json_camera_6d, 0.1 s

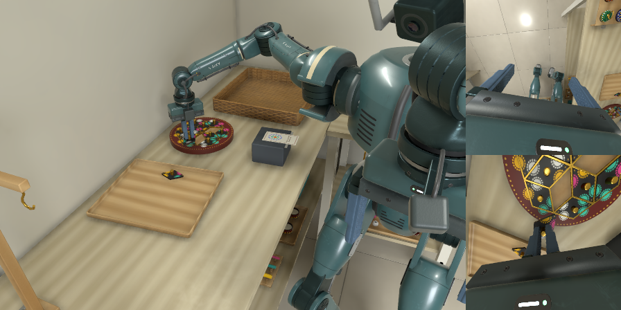R -153 -72 1308, 4 83 56, 92 -25 31, 11. L 185 109 402, 4 83 56, -74 -35 57, 110. Base. Camera 749, -4 -83 -56
{"right": {"position": [-0.153, -0.072, 1.308], "rotation": [-0.392, -0.503, 0.770, 0.919, -0.249, 0.305], "gripper": 0.011}, "left": {"position": [0.185, 0.109, 0.402], "rotation": [-0.669, 0.441, -0.598, -0.742, -0.349, 0.573], "gripper": 0.110}, "base": [0.000, 0.000, 0.000]}

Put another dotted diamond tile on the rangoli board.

{"right": {"position": [-0.137, -0.096, 1.347], "rotation": [-0.588, -0.437, 0.681, 0.808, -0.358, 0.468], "gripper": 0.000}, "left": {"position": [0.185, 0.109, 0.402], "rotation": [-0.669, 0.440, -0.598, -0.742, -0.349, 0.573], "gripper": 0.110}, "base": [0.000, 0.000, 0.000]}
